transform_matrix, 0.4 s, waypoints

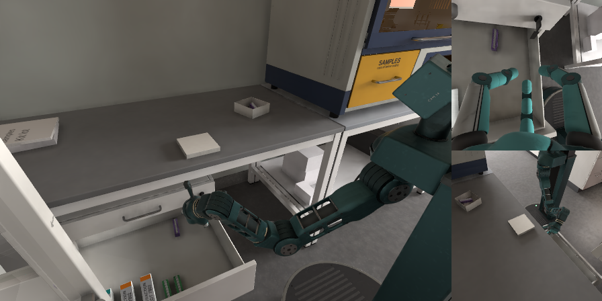R 388 461 676, 54 -26 -80, -48 -88 -4, 30, tips 0 -26 152, 28 16 155, -9 5 152. Camera -228 656 1338, 77 -36 -52, -43 -90 0
matrix: 0.691 -0.478 0.543 0.388 -0.401 -0.878 -0.263 0.461 0.602 -0.036 -0.798 0.676; gripper: 0.030; thumb: 0.000 -0.026 0.152; index: 0.028 0.016 0.155; middle: -0.009 0.005 0.152

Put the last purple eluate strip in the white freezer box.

matrix: 0.718 -0.358 0.597 0.413 -0.317 -0.932 -0.177 0.482 0.619 -0.062 -0.783 0.627; gripper: 0.032; thumb: 0.000 -0.035 0.152; index: 0.025 0.015 0.155
